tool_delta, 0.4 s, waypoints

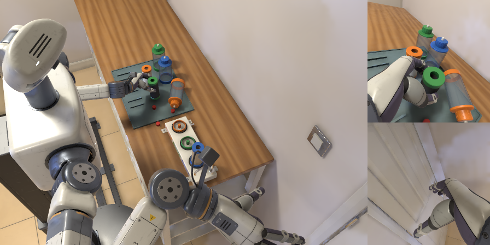R 185 603 218, 81 48 33, 43 -12 -90, 96, tips 15 -12 123, 21 106 124, 4 106 125, -13 107 122, -28 104 102. L -143 1168 1077, 78 62 11, 14 0 -99, 43, tips 14 -17 124, 24 -75 125, 6 -76 125, -10 -40 58, -21 -41 53. Base. Camera 1269, 1 81 59, 100 -1 0

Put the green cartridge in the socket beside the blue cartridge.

R500500500 L556557485479500517485t502486498i499507499m500508498r499500500l500499499 B500500500
